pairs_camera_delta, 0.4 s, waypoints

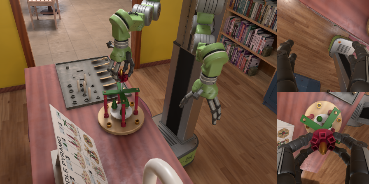R -78 -75 1091, -5 79 61, 69 -42 59, 41, tips 19 -28 146, 18 29 146, -18 29 146, -18 -29 146. L 246 77 973, -5 80 60, -76 -42 49, 126, tips 18 74 147, 18 -74 147, -18 -74 147, -18 74 147. Base. Camera 879, 4 -79 -61

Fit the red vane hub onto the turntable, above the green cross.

R: position x=-1 y=+13 z=+11 rotation rx=+0.1 ry=+0.0 rz=-0.1 grip=-15 thumb thumb_x=+0 thumb_y=+27 thumb_z=-11 index index_x=+0 index_y=-39 index_z=-18 middle middle_x=+0 middle_y=-40 middle_z=-18 ring ring_x=+0 ring_y=+39 ring_z=-18 | L: position x=+0 y=+0 z=+0 | base forward=+0 left=+0 turn_left=+0.0
